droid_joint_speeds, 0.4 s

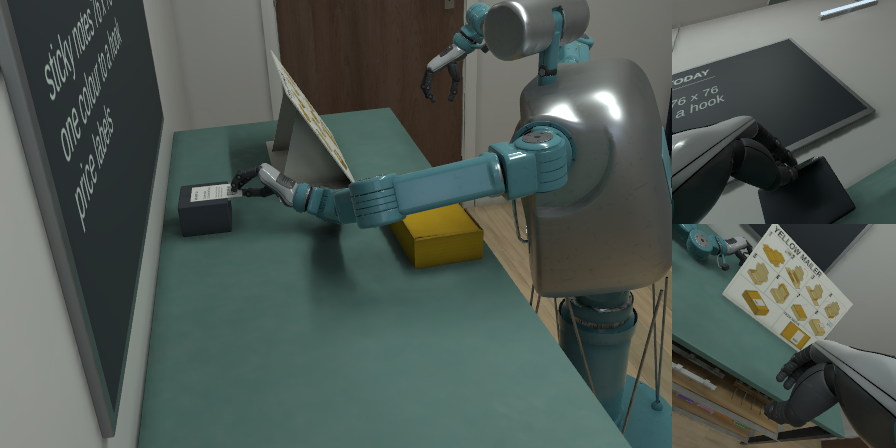R joints 150 90 -107 129 94 -76 21, 454 -343 957, 0 0 -100, 94 34 0, 31, tips 15 24 125, 21 70 125, 4 70 125. L joints 100 32 -111 85 -30 -74 132, 780 204 899, 93 4 -37, -35 -19 -92, 0, tips 15 -39 124, 22 -51 126, 4 -55 125. Torso joints 140. Base. Camera -20 1541 1582, 35 -82 -46, -93 -36 -6

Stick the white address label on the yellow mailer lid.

[0.00, 0.00, 0.00, 0.00, 0.00, 0.00, 0.00, 0.67, 0.000, 0.000, 0.000, 0.000, 0.000, 0.000, 0.000, 0.000, 0.000, 0.09, 0.08, 0.06, 0.23, 0.06, -0.05, -0.16, 1.00, 0.002, -0.001, -0.002, 0.000, 0.000, 0.000, 0.000, 0.000, 0.000, 0.000, 0.001, 0.000, 0.000]
